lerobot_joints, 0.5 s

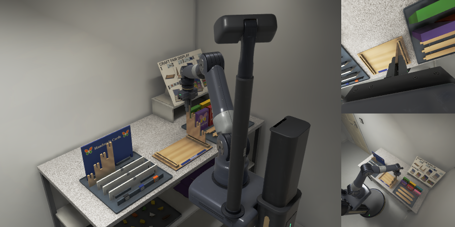R joints 28 47 63 0 71 -23, 542 -254 1008, -2 1 -100, -9 -100 -1, 6. Torso joints 548. Base. Camera -537 931 1821, 64 -62 -46, -70 -71 -2
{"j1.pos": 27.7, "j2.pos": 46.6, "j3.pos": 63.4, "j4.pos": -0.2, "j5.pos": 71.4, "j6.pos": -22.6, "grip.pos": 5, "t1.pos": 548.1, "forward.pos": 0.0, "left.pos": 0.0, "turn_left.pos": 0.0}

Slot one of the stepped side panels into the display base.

{"j1.pos": 28.9, "j2.pos": 48.3, "j3.pos": 62.7, "j4.pos": -0.6, "j5.pos": 70.9, "j6.pos": -28.0, "grip.pos": 0, "t1.pos": 548.1, "forward.pos": 0.0, "left.pos": 0.0, "turn_left.pos": 0.0}
